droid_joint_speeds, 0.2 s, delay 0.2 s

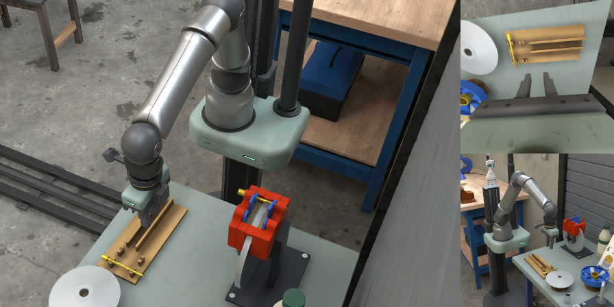R joints -18 27 -18 85 9 69 90, 587 54 145, 0 0 -100, -100 3 0, 25. Torso joints 504. Camera 1188 472 1096, -64 -26 -72, -41 91 4

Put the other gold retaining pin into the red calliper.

[0.29, 0.41, 0.00, -0.34, 0.10, -0.09, -0.22, 0.77, 0.000]
